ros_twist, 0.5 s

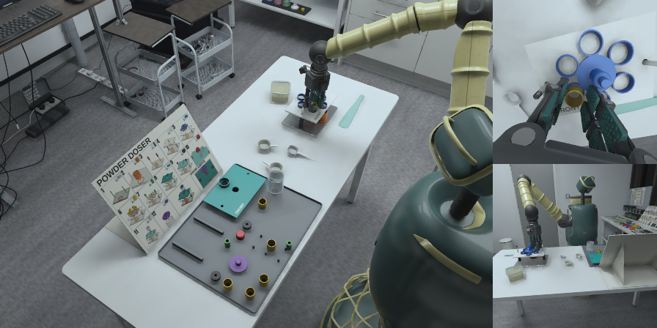R 641 -409 117, 0 0 -100, -49 -87 0, 32. Base. Camera 160 798 1185, 37 -55 -75, -84 -55 -1

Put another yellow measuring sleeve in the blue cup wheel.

twist: {linear: {x: -0.006, y: 0.037, z: 0.110}, angular: {x: -0.01, y: -0.01, z: 0.07}}
gripper: {position: 0.032}
cmd_vel: {linear: {x: 0.000, y: 0.000}, angular: {z: 0.000}}
